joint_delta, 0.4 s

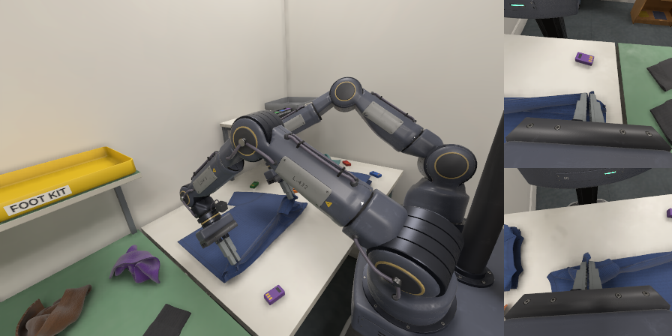R joints -15 60 4 67 -9 89 29, 465 -38 109, -51 2 -86, 3 100 0, 3. L joints -5 60 -25 69 -4 90 -9, 450 278 61, -64 2 -76, 3 100 0, 5. Torso joints 431. Base. Camera 40 578 563, 65 -65 -41, -73 -67 -9

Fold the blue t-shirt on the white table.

R458377493739474306559497 L465404480661500324499502 B500500500
